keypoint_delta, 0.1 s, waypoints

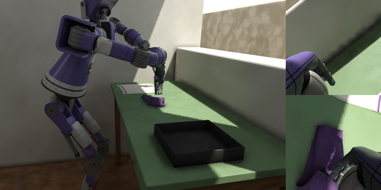R 93 351 1345, -5 72 -69, 5 69 72, 33, tips 15 23 124, 21 71 125, 4 71 125, -13 71 122. L 123 290 1737, 3 100 1, -99 3 -12, 23, tips 15 -20 124, 15 -73 125, 6 -43 74, -10 -41 66. Base. Camera 1230, 0 27 96, 100 -1 0

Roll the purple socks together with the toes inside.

R498482465494506491506537558t500480500i500519500m500519500r500518500 L500500500500499500500499500t500500500i500500500m500500500r500500500 B500500500
